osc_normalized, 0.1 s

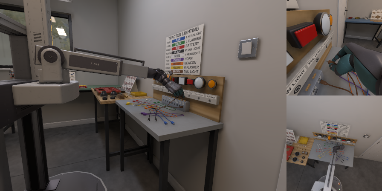R 827 45 907, 62 9 -78, 16 -99 2, 0, tips 17 40 121, 16 61 122, 7 32 69, -8 29 63, -17 31 56. Base. Camera 334 -853 1074, 23 96 -17, 97 -23 2

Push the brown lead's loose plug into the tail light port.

[0.034, 0.007, -0.001, 0.005, -0.002, 0.013, 0.99, 0.000, 0.000, 0.000, 0.000, 0.000, 0.000, 0.000, 0.000, 0.000, 0.000, 0.000, 0.000, 0.000, 0.000, 0.000, 0.000, 0.000, 0.000]
